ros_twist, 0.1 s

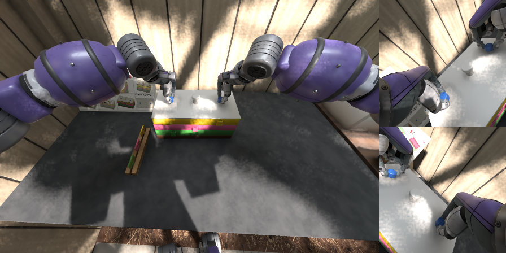R 535 -223 159, 1 0 -100, 100 2 1, 6, tips 15 32 124, 15 61 125, 7 45 63, -10 43 56. L 579 -26 159, 0 0 -100, -88 48 0, 7, tips 15 -31 124, 15 -61 125, 6 -45 63, -10 -43 56. Base. Camera 168 -16 480, 61 -13 -78, -21 -98 0

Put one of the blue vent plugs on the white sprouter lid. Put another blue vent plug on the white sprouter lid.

right_twist: {linear: {x: -0.001, y: 0.000, z: 0.010}, angular: {x: 0.00, y: 0.00, z: 0.00}}
right_gripper: {position: 0.000}
right_thumb: {thumb_x: -0.020, thumb_y: -0.080, thumb_z: 0.020}
right_index: {index_x: -0.020, index_y: 0.080, index_z: 0.020}
right_middle: {middle_x: 0.000, middle_y: 0.000, middle_z: 0.000}
right_ring: {ring_x: 0.000, ring_y: 0.000, ring_z: 0.000}
left_twist: {linear: {x: 0.000, y: 0.000, z: 0.020}, angular: {x: 0.00, y: 0.00, z: 0.00}}
left_gripper: {position: 0.000}
left_thumb: {thumb_x: -0.020, thumb_y: 0.090, thumb_z: 0.020}
left_index: {index_x: -0.020, index_y: -0.080, index_z: 0.020}
left_middle: {middle_x: 0.000, middle_y: 0.000, middle_z: 0.000}
left_ring: {ring_x: 0.000, ring_y: 0.000, ring_z: 0.000}
cmd_vel: {linear: {x: 0.000, y: 0.000}, angular: {z: 0.00}}
